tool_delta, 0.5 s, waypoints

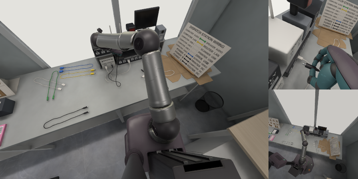R -133 551 635, -10 96 27, 95 1 32, 1, tips 18 35 106, 19 56 108, 7 45 62, -10 43 56, -22 42 51. Base. Head -6 61. Camera 753, 0 87 49, 100 0 0

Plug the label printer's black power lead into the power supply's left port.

R500497500500500500499t501506498i501495497m500500500r500500500l501500501 B470594500
